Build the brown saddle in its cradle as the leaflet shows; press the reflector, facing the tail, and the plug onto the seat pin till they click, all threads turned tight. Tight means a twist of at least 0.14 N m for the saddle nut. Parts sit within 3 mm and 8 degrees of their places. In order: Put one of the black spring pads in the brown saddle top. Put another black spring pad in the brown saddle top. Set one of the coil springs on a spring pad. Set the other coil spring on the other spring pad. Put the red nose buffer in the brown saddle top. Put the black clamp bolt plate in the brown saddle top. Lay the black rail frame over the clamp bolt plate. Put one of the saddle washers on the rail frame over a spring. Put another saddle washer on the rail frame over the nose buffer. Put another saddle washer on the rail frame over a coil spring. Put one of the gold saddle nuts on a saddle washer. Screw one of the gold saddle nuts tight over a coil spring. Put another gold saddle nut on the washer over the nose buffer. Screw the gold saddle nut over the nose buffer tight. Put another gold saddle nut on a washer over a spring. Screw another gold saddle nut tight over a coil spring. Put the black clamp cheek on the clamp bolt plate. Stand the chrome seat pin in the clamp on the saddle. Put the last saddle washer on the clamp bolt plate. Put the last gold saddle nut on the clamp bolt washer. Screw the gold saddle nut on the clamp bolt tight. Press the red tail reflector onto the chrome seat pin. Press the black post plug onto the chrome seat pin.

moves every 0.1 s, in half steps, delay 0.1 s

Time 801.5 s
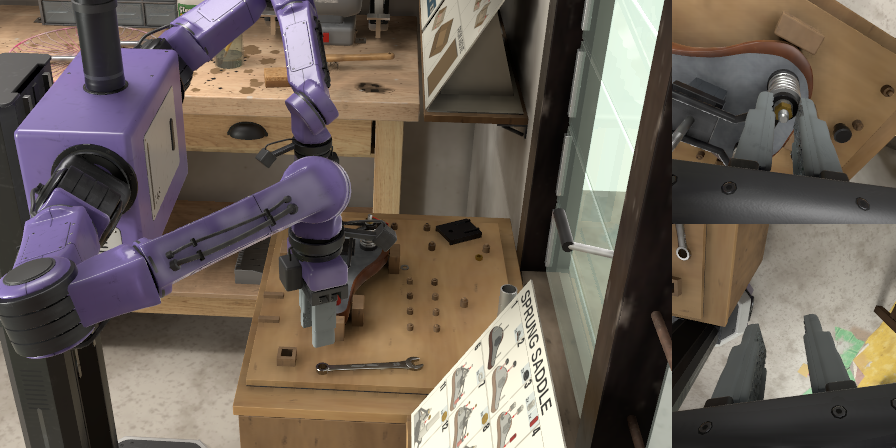C532 R495694486500600500536500407034e423653446 L491723606500600500467500594020e471634680

L500500500500338500500
L500500500500338500500
L500500500500338500500
L500498500500338500500
L500500500500336500500
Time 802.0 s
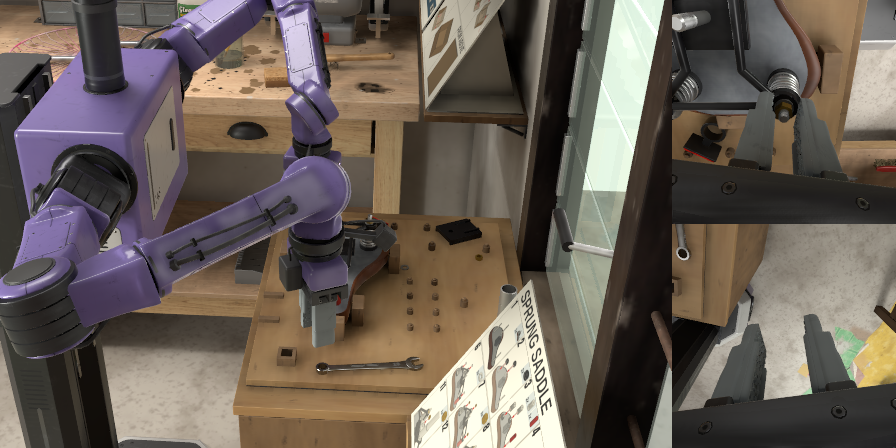C532 R495694486500600500536500407034e423653446 L491723606500600500401500515020e472636681

L500500500500336500500e504520510
L500500500500338500500
L500500500500338500500
L499500501500338500500
L500500500500338500500
